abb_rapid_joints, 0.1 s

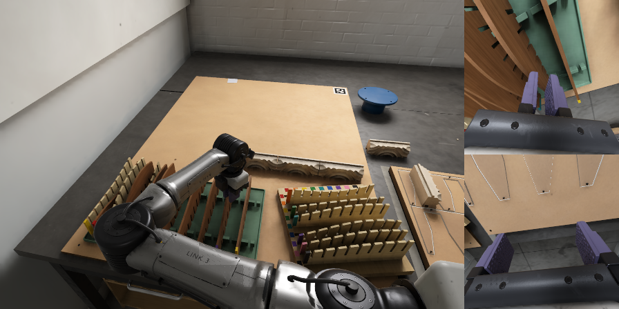R joints 85 77 -73 128 97 -100 52, 379 -360 220, 0 0 -100, 0 -100 0, 94. L joints 73 84 -75 113 -92 89 -6, 408 472 139, 0 -1 -100, -58 -81 1, 15. Torso joints 246. Camera -130 357 756, 75 16 -64, 20 -98 -1
T_ROB_R: MoveAbsJ [85.2,76.6,-73.1,127.9,96.7,-100.2,51.7], vmax, fine, tool0;
T_ROB_R: g_MoveTo 94.0;
T_ROB_L: MoveAbsJ [73.0,83.9,-75.0,113.2,-92.0,89.0,-6.5], vmax, fine, tool0;
T_ROB_L: g_MoveTo 14.8;
Set_torso [246.1];

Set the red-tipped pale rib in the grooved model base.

T_ROB_R: MoveAbsJ [85.2,76.6,-73.1,127.9,96.7,-100.3,51.8], vmax, fine, tool0;
T_ROB_L: MoveAbsJ [71.4,88.9,-74.3,106.4,-91.2,87.2,-10.1], vmax, fine, tool0;
